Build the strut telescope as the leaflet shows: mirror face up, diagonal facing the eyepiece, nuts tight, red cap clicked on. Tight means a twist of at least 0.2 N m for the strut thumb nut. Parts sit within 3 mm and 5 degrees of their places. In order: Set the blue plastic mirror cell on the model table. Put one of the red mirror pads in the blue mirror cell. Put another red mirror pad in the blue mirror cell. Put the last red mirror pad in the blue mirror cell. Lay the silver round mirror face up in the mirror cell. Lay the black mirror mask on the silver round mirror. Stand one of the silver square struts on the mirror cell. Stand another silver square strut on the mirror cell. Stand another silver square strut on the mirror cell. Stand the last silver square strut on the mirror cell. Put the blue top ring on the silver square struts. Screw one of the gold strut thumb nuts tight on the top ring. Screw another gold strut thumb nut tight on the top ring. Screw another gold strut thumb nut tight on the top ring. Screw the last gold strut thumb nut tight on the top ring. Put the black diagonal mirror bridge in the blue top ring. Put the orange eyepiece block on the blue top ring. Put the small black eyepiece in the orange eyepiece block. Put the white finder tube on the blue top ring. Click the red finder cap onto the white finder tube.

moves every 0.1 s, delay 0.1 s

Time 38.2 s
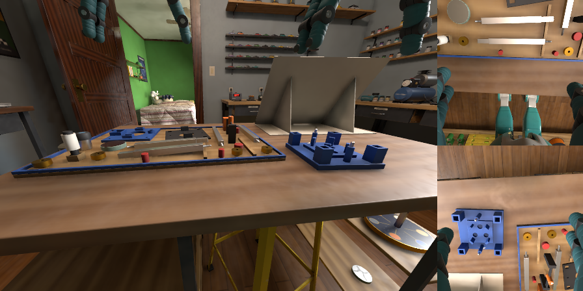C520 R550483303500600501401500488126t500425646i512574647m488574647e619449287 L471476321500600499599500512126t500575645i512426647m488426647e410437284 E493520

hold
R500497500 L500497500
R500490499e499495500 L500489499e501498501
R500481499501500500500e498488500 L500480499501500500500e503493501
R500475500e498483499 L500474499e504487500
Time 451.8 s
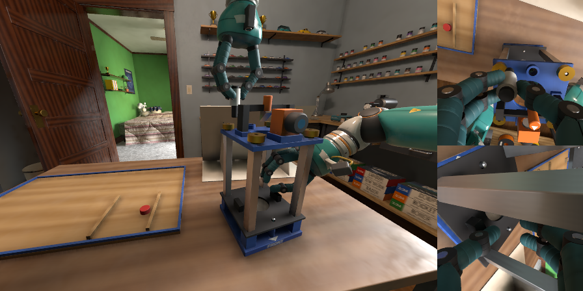C517 R531546327419558505442419503022t500480645i512519646m488519646e593503251 L511497333497600497595504531011t500514645i512486646m488486646e443439306 E519517

Rt500499500 L514505503
L504501501
hold
hold
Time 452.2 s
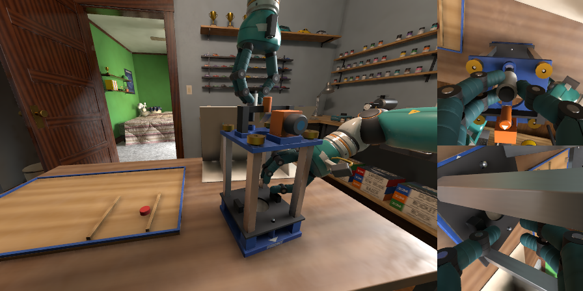C517 R533547329419558503442419502022t500480645i512519646m488519646e595503254 L519500336496600498594504533011t500514645i512486646m488486646e454442305 E519517

hold
L500504501499500500500
L500508501498499500500
L500509501
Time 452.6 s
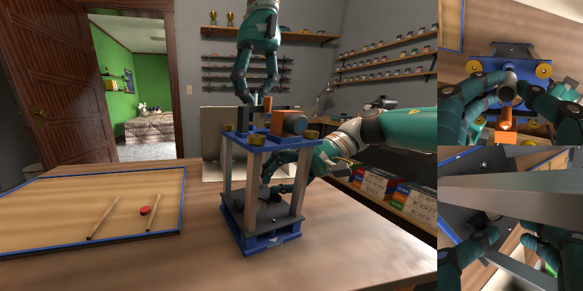C517 R533546329419558503442419502022t500480645i512519646m488519646e595503254 L519500336497600498594504533011t500514645i512486646m488486646e454442305 E519517

Rt500498501 L500508500499500500500
L500508500
L500508500
L500509500
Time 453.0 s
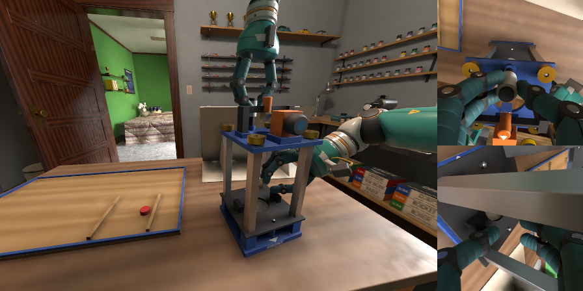C517 R533546329419558503442419502022t500480645i512519646m488519646e595503254 L519504336497600496594505534011t500514645i512486646m488486646e454444306 E519517

L500509500
L500509500
L500509500
hold
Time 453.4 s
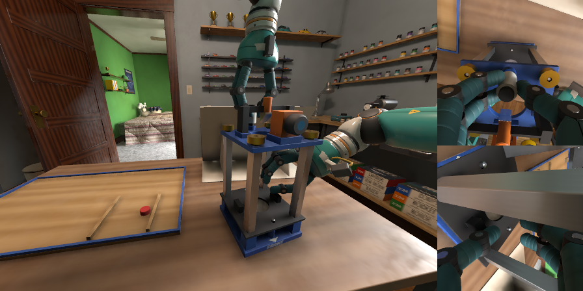C517 R533546329419558503442419502022t500480646i512519646m488519646e595503254 L519507336497600496594505534011t500514645i512486646m488486646e454446307 E519517

hold
Lt500482492i500515494m500516493
Lt500494498i500505498m500506498
Lt500501500i500499500m500499500
Lt500502500i500498500m500498500
Lt500503500i500497500m500497500
